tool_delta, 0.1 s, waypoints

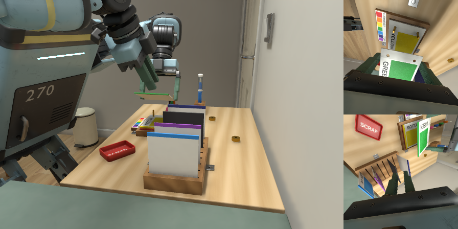R -49 113 563, 34 86 37, 18 -45 88, 17. L -46 203 766, -9 91 -41, 98 0 -20, 103. Base. Camera 320, -1 33 94, 100 2 0

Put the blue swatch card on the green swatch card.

R477454501518500495500 L511500513500518500490 B500500500
